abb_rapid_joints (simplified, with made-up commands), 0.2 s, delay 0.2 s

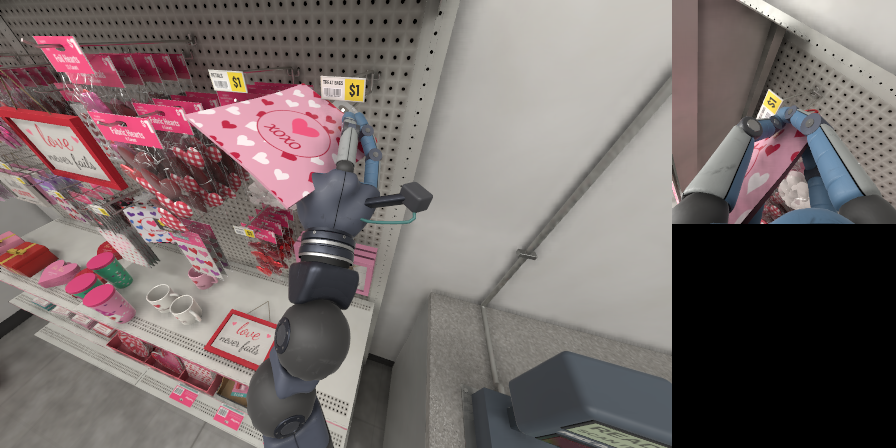R joints 3 46 119 36 -34 154, 539 -193 1592, 69 -52 49, 54 -8 -84, 0, tips 0 -8 148, 10 -10 149, 12 7 147, 2 6 142. Torso joints 516. Base. Camera 274 -39 1693, 66 -35 -66, -46 -89 0
MoveAbsJ [2.8,46.1,118.9,36.4,-34.5,153.8], v10, fine, tool0;
g_MoveTo 0.0;
Set_thumb [0.0,-7.7,147.8];
Set_index [10.3,-9.8,148.8];
Set_middle [11.9,7.3,146.9];
Set_ring [2.3,6.3,141.6];
Set_torso [516.0];
Set_base [0.0,0.0,0.0];

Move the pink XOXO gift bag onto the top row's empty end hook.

MoveAbsJ [3.3,45.8,118.1,35.7,-33.8,155.0], v20, fine, tool0;
Set_thumb [0.0,7.8,138.5];
Set_index [-15.0,-0.1,134.1];
Set_middle [0.4,-15.2,133.1];
Set_ring [12.7,0.0,135.4];
Set_base [0.1,0.2,0.0];
